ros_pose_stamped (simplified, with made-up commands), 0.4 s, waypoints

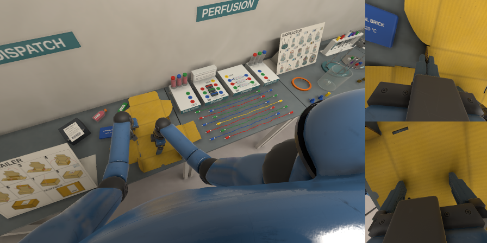R 483 3 798, 2 27 -96, 100 -8 0, 94. L 615 114 844, 31 0 -95, 0 -100 0, 6. Base. Camera 92 -23 1668, 49 -17 -86, -33 -94 0
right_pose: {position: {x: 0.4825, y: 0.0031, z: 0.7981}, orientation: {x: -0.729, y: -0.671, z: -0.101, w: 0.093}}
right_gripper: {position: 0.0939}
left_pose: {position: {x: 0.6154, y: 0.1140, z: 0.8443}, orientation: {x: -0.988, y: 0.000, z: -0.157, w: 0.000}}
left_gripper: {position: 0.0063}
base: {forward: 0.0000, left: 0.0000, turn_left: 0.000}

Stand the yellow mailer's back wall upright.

right_pose: {position: {x: 0.4813, y: 0.0025, z: 0.7910}, orientation: {x: -0.730, y: -0.670, z: -0.101, w: 0.092}}
right_gripper: {position: 0.0940}
left_pose: {position: {x: 0.5691, y: 0.1140, z: 0.8473}, orientation: {x: -0.970, y: -0.001, z: -0.243, w: -0.001}}
left_gripper: {position: 0.0005}
base: {forward: -0.0001, left: 0.0002, turn_left: 0.000}
